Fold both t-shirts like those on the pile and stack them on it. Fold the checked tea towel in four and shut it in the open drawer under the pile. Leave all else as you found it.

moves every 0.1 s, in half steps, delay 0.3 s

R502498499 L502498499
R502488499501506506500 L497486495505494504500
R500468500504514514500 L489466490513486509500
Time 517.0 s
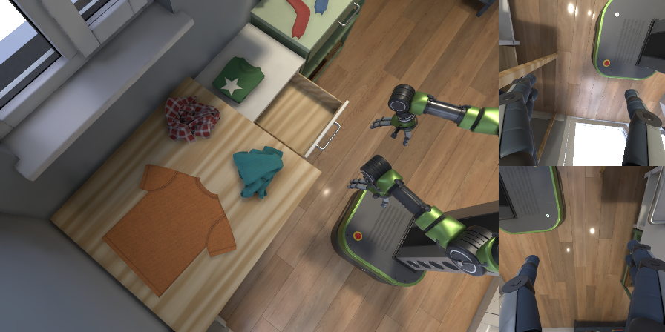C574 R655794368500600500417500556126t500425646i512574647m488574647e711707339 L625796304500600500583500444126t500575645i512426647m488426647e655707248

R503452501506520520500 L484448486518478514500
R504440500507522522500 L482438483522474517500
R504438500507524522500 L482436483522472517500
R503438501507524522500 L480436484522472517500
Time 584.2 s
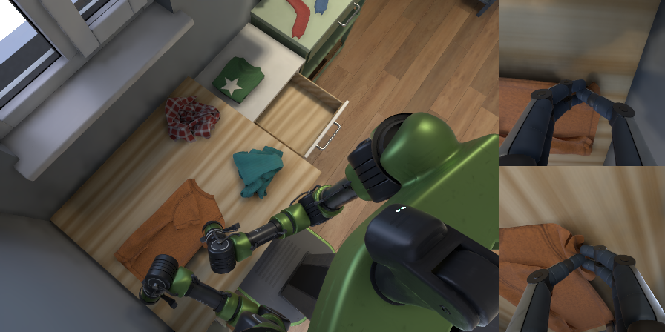C574 R478777263499600500543501410000t500496641i512506644m488506644e561743283 L433781222499600500436500423000t500501640i512498643m488498644e519744196

R465466531504478502500 L480480517m500514493
R464470532504476502500 L477482519
R470478528502480503500 L482486516t500487492
R482488516
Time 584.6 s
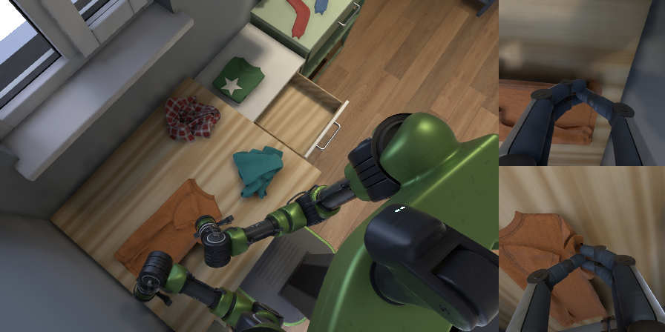C574 R473770267499600502552502414000t500496641i512506644m488506644e558743283 L430777224500600500436500423000t500500640i512498643m488498644e514744198

R494494506501496502500 L498496504t500486492
L500498500502500499500
hold
R503500501
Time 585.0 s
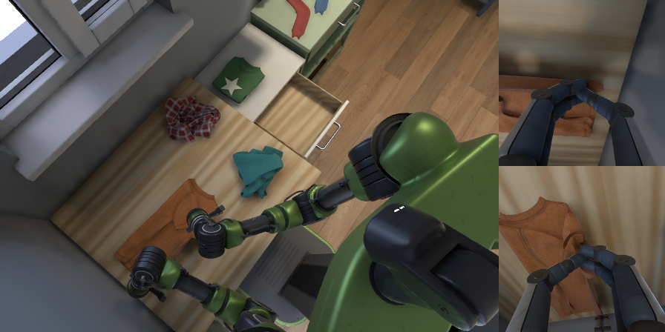C574 R467766272497600503562504421000t500496641i512506644m488506644e556743283 L426775227500600500436500423000t500500640i512497644m488498644e510745201

Li500513493
hold
hold
R504500500
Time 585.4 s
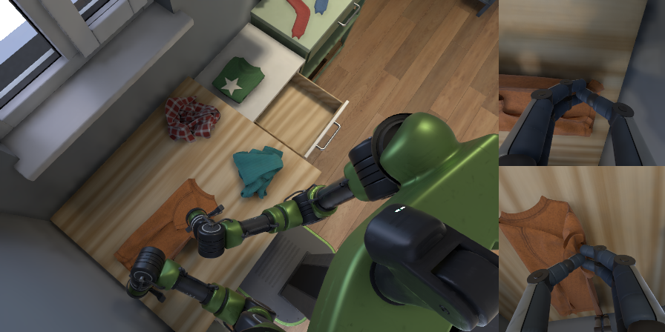C574 R467766272497600503562504422000t500496641i512506644m488506644e555742283 L426775227500600501436501423000t500500640i512497644m488498644e509745201

hold
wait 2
R486492511500492500500 L495494508498500501500
R471486525501482502500 L486490516
R460486534501476502500 L478490521
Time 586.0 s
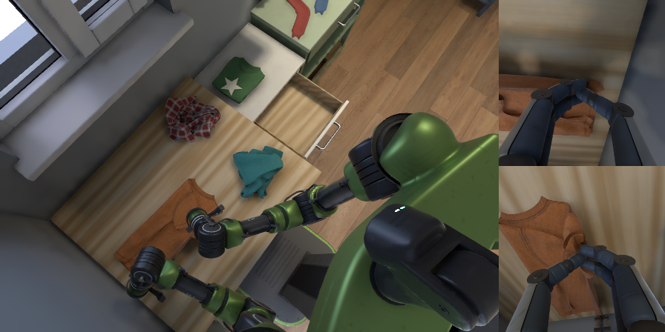C574 R467766272497600503562504421000t500496641i512506644m488506644e556743283 L426775227500600501436501423000t500500640i512497644m488498644e509745201

R458494538502474503500 L475494520
R460502537502474503500 L475498520
R461508536502476503500 L475502520
R465512534502476503500 L477506519
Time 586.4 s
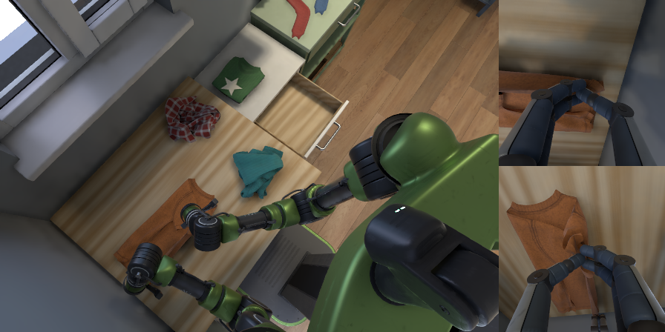C574 R462765276496600503569505428000t500496641i512506644m488506644e554742283 L423774230500600500436500423000t500500640i512497644m488498644e507745202

R465518531504478502500i500486493 L478510518
R469522529504480502500 L480514517
R472526527502482503500 L483516515
R476530522502484503500 L485518514
